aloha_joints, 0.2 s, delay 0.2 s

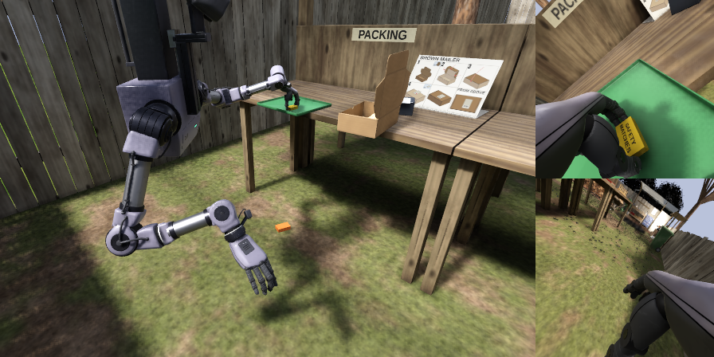R joints -21 26 129 -8 -81 58, 362 -407 648, 7 1 -100, 74 -68 5, 96, tips 15 -12 123, 26 105 124, 5 106 125, -16 106 122, -40 102 103. L joints 16 71 93 43 -83 46, 474 689 868, -2 1 -100, -69 -72 1, 57, tips 15 -12 124, 24 -86 125, 5 -84 125, -11 -40 66, -27 -38 59. Torso joints 232. Base. Camera 447 -1046 1332, -6 88 -48, 100 6 -3
[0.283, 1.233, 1.617, 0.759, -1.448, 0.803, 0.60, 0.015, -0.012, 0.124, 0.024, -0.086, 0.125, 0.005, -0.084, 0.125, -0.011, -0.040, 0.066, -0.027, -0.038, 0.059, -0.373, 0.450, 2.255, -0.134, -1.405, 1.021, 1.00, 0.015, -0.012, 0.123, 0.026, 0.105, 0.124, 0.005, 0.106, 0.125, -0.016, 0.106, 0.122, -0.040, 0.102, 0.103, 0.232, 0.000, 0.000, 0.000]

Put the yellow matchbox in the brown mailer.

[0.485, 1.108, 1.567, 0.666, -1.609, 0.682, 0.41, 0.015, -0.022, 0.123, 0.023, -0.078, 0.125, 0.005, -0.077, 0.124, -0.011, -0.040, 0.060, -0.027, -0.038, 0.055, -0.363, 0.444, 2.252, -0.135, -1.409, 1.013, 1.00, 0.015, -0.012, 0.123, 0.026, 0.105, 0.124, 0.005, 0.106, 0.125, -0.016, 0.106, 0.122, -0.040, 0.102, 0.103, 0.232, 0.000, 0.000, 0.000]
